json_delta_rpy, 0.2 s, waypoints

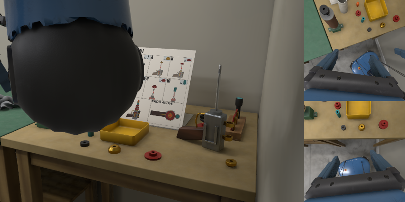R 319 -130 138, 41 -4 -91, -9 -100 0, 94. L 420 88 198, 29 -29 -91, -71 -71 0, 94. Base. Camera -249 -366 356, 96 9 -27, 10 -99 2

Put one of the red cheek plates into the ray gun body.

{"right": {"position": {"x": 2.8, "y": -1.0, "z": -1.2}, "rotation": {"roll": 0.1, "pitch": 0.2, "yaw": 0.0}}, "left": {"position": {"x": 3.1, "y": -0.8, "z": -1.2}, "rotation": {"roll": 0.1, "pitch": 0.2, "yaw": 0.0}}, "base": {"forward": 18.2, "left": -3.2, "turn_left": -2.5}}
